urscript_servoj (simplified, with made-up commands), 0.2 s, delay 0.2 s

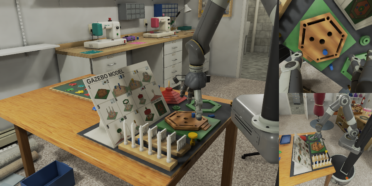R joints -34 27 -4 123 -5 33 16, 454 224 91, 3 1 -100, 100 4 3, 152, tips 0 -88 178, 30 124 157, 0 88 179, -30 124 157. Torso joints 696. Base. Camera -574 468 527, 94 1 -33, -1 -100 -4
servoj([-0.5893, 0.4756, -0.0767, 2.1413, -0.0862, 0.5699, 0.2804])
rq_move(0)
set_thumb([0.000, -0.088, 0.178])
set_index([0.030, 0.124, 0.157])
set_middle([0.000, 0.088, 0.179])
set_ring([-0.030, 0.124, 0.157])
set_torso([0.696])
set_base([0.000, 0.000, 0.0000])

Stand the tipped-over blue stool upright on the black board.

servoj([-0.5911, 0.4619, -0.0784, 2.1416, -0.0920, 0.5850, 0.2780])
rq_move(19)
set_thumb([0.000, -0.080, 0.176])
set_middle([0.000, 0.078, 0.178])
set_base([0.000, 0.000, -0.0001])
